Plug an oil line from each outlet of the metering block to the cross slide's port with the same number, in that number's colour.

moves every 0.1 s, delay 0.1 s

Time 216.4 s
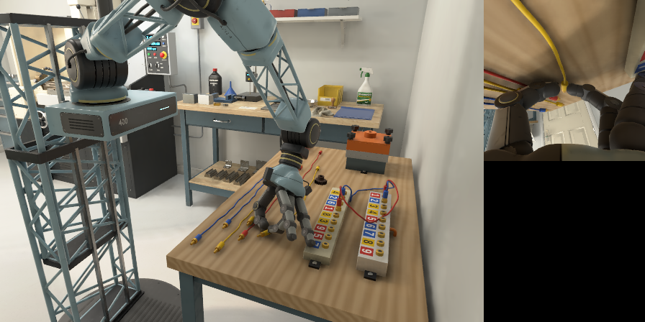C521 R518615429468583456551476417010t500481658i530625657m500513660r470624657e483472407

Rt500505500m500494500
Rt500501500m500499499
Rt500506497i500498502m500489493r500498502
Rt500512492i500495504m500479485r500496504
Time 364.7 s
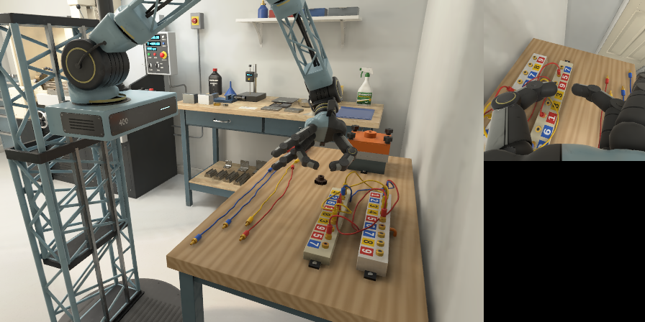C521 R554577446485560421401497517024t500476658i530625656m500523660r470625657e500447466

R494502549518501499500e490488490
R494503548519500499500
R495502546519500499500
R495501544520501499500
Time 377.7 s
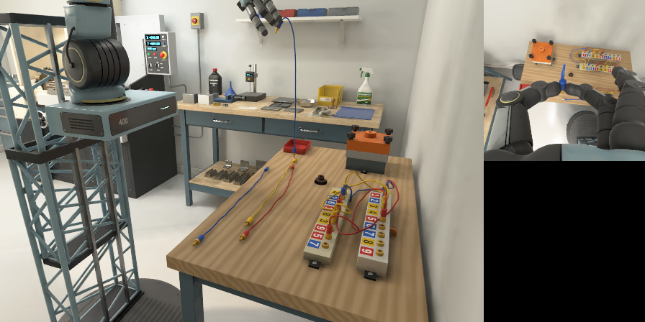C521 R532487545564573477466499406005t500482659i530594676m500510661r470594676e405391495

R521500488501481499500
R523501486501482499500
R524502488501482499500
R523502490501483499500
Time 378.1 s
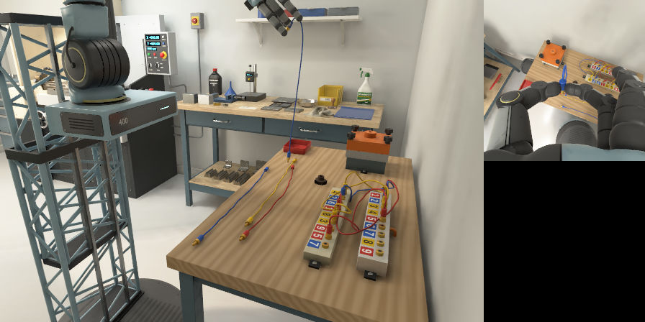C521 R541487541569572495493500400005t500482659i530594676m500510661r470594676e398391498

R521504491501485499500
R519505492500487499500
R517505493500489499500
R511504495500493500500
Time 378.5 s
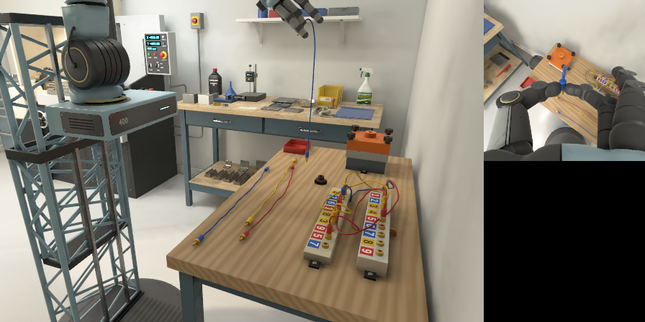C521 R551489537569571512518499402005t500482659i530594676m500510661r470594676e405391492

R505504497
R501503499500499500500t500517488m500474481
R501503500500499500500t500514490i500497501m500478485r500497501
R501502499500499500500t500511493i500495502m500483490r500495502
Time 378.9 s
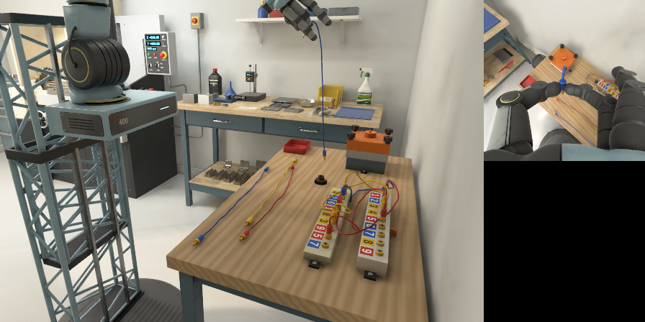C521 R553491536568571516523500403005t500482659i530594676m500510661r470594676e408391491

R501501499t500509494i500497502m500486491r500497501
R501501499501499500500i500500501r500501500e503500494
R501500499i500502499e503500492
R502501498501498499500e504500491
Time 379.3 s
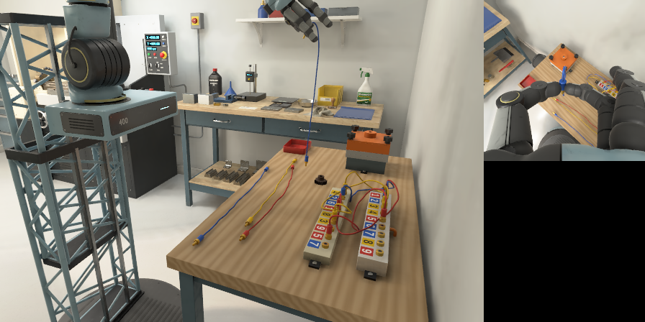C521 R554491536568571516524500403005t500482659i530592678m500510661r470592677e408391490

R503501498e505501489
R503501498501497499500i500502499r500501499
R503501498
R503501498500497500500
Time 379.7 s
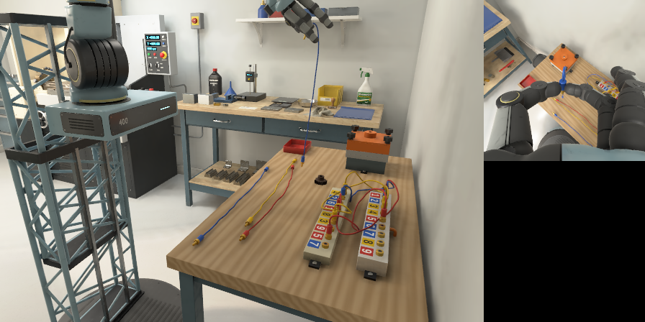C521 R554492536568571518525500403005t500482659i530593677m500510661r470593677e410391488

R503501498
R502502499501499500500
R501502500501499500500
R501502499500499500500
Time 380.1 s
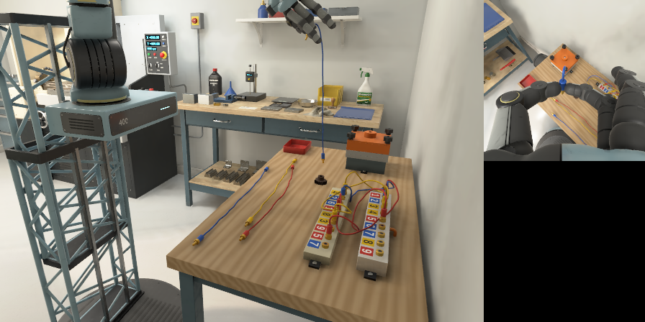C521 R555493535568571520528500404005t500482659i530594676m500510661r470594676e412392484

R502501499
R502502499500499500500
R502502499500498500500
R502502499
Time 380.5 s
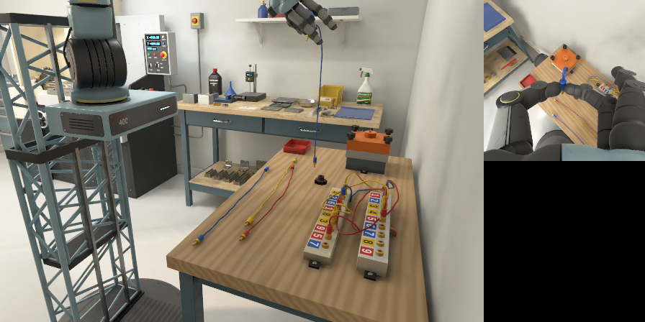C521 R556493535567571520529500404005t500482659i530594676m500510661r470594676e413392483

R502501499500499500500
R501502500
R502507496500499499500
R504520490500497499500e516503483
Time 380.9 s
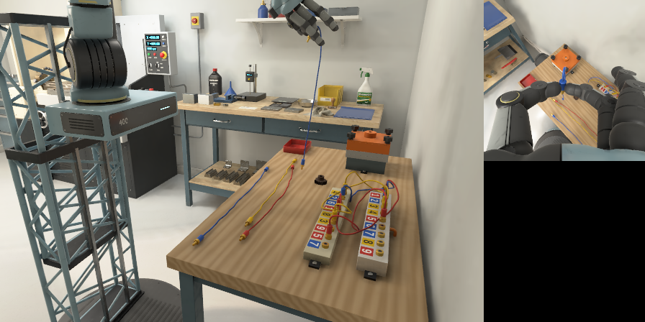C521 R557494535567571522531500405005t500482659i530594676m500510661r470594676e415392481

R505529483e522505476
R505529473501498499500t500511493i500501500m500483489
R503524466t500513492m500480487r500501500
R503520458501500498500t500515491m500478485
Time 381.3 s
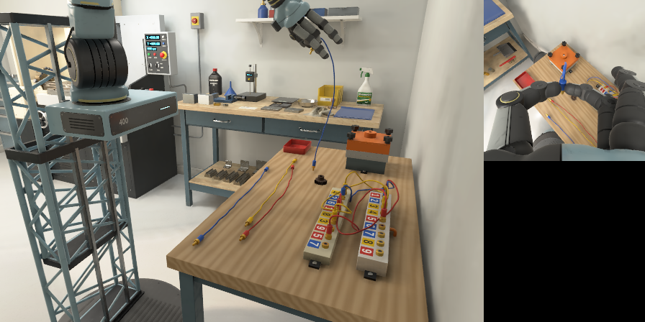C521 R559506525567570525534500406005t500482659i530594676m500510661r470594676e424394470

R506519452501501498500t500513492i500499500m500480487r500499501
R508518450501500498500t500515491m500478485r500499501
R509518449501500497500t500515490
R510518449501501497500
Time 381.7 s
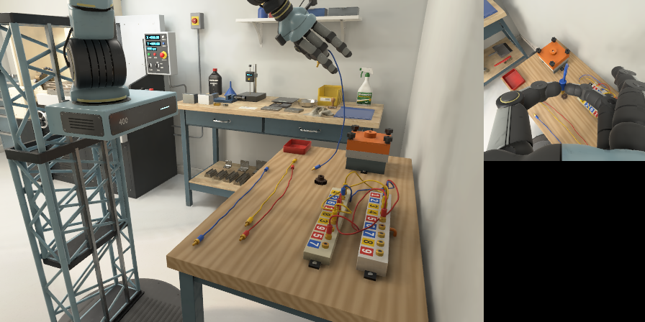C521 R562513508569568525534500406005t500482659i530594676m500510661r470594677e426397461

R511518452501501497500t500516489m500475482
R512518452501500497500e511515465
R513519452501500496500e511518461
R513520451501501496500t500518488m500473480e512520462
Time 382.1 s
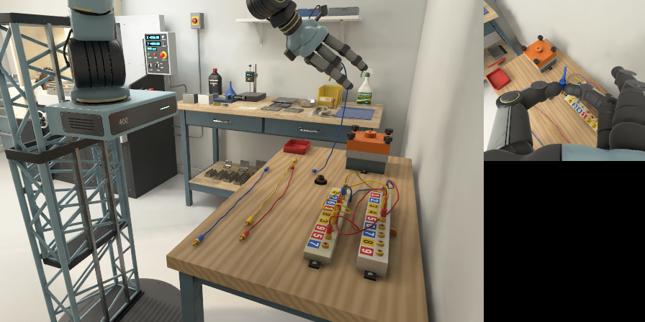C521 R567522484572564527534500406005t500482659i530594676m500510661r470594677e432405441

R513522454501500496500t500519487i500501500m500472479e512521463
R513523454501500496500e511524462
R513524454501501497500e510526462
R512526455501501497500e510529461
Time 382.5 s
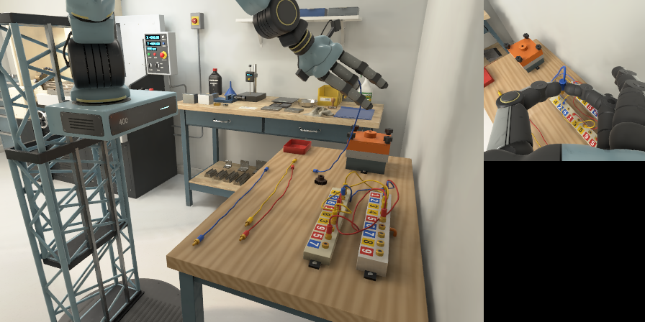C521 R573531466575560528534500406005t500482659i530595676m500510661r470594677e436412428

R513528457501500496500t500517489i500498501m500475482r500499500e510532462
R513531458501500496500t500515490m500477484e511534464
R512533460501501496500t500517488i500499500m500474481e511536465
R511535463501501496500t500519487m500472479r500501499e511537468
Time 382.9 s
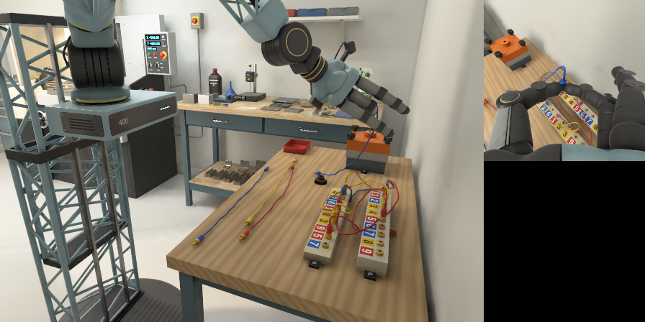C521 R579545444579555528534500406005t500482659i530593677m500510661r470593677e441431406

R511539465501500496500i500501499e513538471
R510542469500500496500e514540474
R509544473500501497500i500501500e514540476
R507546477500501497500e515540480
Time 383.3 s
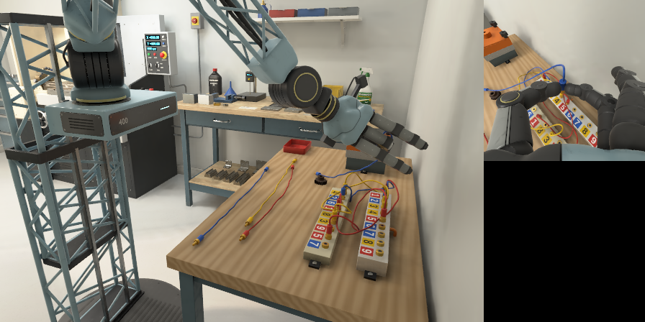C521 R583560431581550529534499406005t500482659i530594676m500510661r470594676e445445396

R506546481e515538484
R504544487500500499500e515535488
R503539492
R501532496500500499500
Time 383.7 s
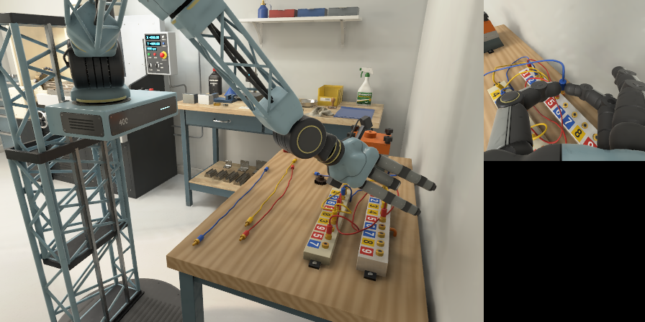C521 R586580423583548529534498406005t500482659i530594676m500510661r470594676e451463388

R500527498t500517489i500499500m500475483r500499501
R500520499500501500500t500513491i500496502m500480487r500496502
R500513499t500510494i500495502m500485491r500495502
Rt500509494i500498501r500498501
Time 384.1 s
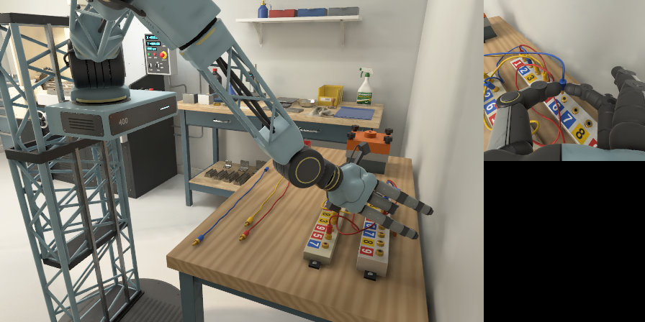C521 R587593422583547529534498406005t500482659i530592677m500510661r470592677e456472386

Ri500501499r500501499
R500500501
Ri500503499m500486491r500503499
R500500500
